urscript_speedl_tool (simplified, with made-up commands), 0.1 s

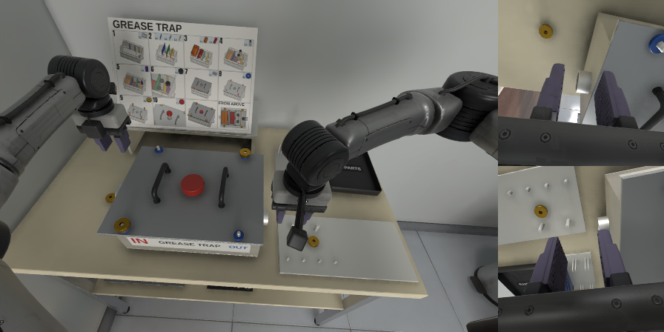R 109 405 236, 0 100 0, -100 0 4, 36. L -311 405 419, 0 100 0, 100 0 -4, 36. Base. Camera 615, 4 75 66, 100 -6 0

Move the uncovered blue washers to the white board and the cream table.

right: speedl(in_tool([0.076, 0.256, 0.004, 0.00, 0.00, 0.00]), a=5)
right: rq_move(156)
left: speedl(in_tool([0.094, 0.213, 0.003, 0.00, 0.00, 0.00]), a=5)
left: rq_move(158)
set_base([0.000, 0.000, 0.00])
